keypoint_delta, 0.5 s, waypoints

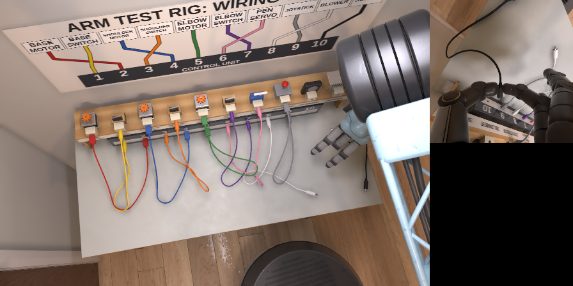R 398 1055 351, -17 98 1, -64 -11 -76, 5, tips 0 -17 158, 30 94 176, 0 11 161, -30 95 176. Base. Camera 1157, 0 96 30, 100 0 0

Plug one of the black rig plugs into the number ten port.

R445549522510499508504500532t500515491i500500500m500478486r500500500 B500500500
